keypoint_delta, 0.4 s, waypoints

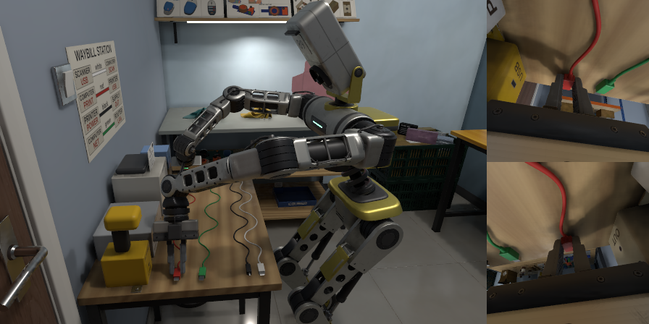R -219 564 1155, -5 87 49, -99 0 -11, 16. L -166 564 636, 5 87 -50, 100 0 9, 16. Base. Camera 584, 0 39 92, 100 0 0

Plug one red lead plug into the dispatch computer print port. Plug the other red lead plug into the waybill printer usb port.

R538450479433499491470499478 L534450525433501496466501516 B500500500
